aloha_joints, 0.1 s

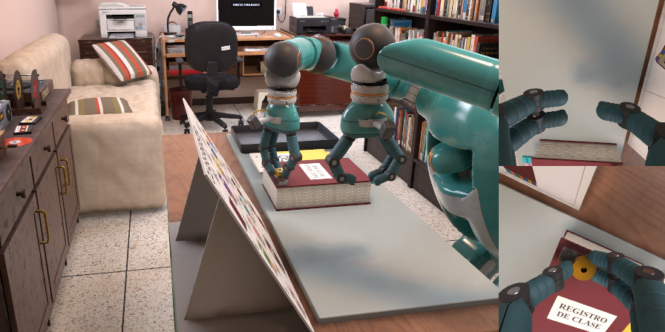R joints 134 34 -83 64 107 -94 127, 578 8 95, 0 -1 -100, 37 -93 1, 16, tips 0 -17 145, 12 15 145, -12 17 146. L joints 129 78 -75 97 -70 103 45, 509 248 147, -1 0 -100, 100 -9 -1, 27, tips 0 23 129, 12 -21 130, -12 -21 130. Torso joints 358. Base. Camera 932 1011 488, -26 -90 -34, -96 27 0
[2.251, 1.356, -1.304, 1.691, -1.221, 1.801, 0.793, 0.22, 0.000, 0.023, 0.129, 0.012, -0.021, 0.130, -0.012, -0.021, 0.130, 2.341, 0.597, -1.454, 1.120, 1.875, -1.648, 2.219, 0.12, 0.000, -0.017, 0.145, 0.012, 0.015, 0.145, -0.012, 0.017, 0.146, 0.358, 0.000, 0.000, 0.000]

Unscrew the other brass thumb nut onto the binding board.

[2.246, 1.356, -1.306, 1.694, -1.222, 1.796, 0.794, 0.22, 0.000, 0.023, 0.129, 0.012, -0.022, 0.131, -0.012, -0.022, 0.131, 2.322, 0.605, -1.426, 1.137, 1.851, -1.657, 1.750, 0.01, 0.000, 0.006, 0.134, 0.012, 0.001, 0.139, -0.012, -0.001, 0.139, 0.360, 0.000, 0.000, 0.000]
